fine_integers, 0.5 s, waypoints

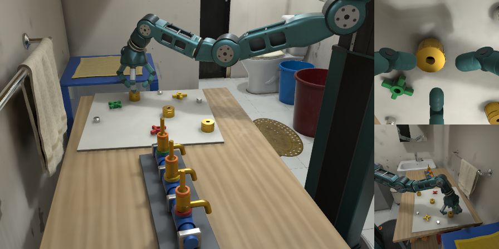R 517 -475 53, 0 0 -100, -48 88 0, 49, tips 0 -34 139, 28 16 138, -28 16 137. Base. Camera 968 602 504, -47 -75 -46, -85 53 0
51747,-47454,5311,-7740,30418,-41,4866,0,-3367,13903,2788,1610,13762,-2774,1602,13745,0,0,0

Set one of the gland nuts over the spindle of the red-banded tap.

52291,-48262,2950,-7744,30412,-55,4658,0,-3287,13712,2571,1492,13640,-2562,1487,13623,-18,0,-1
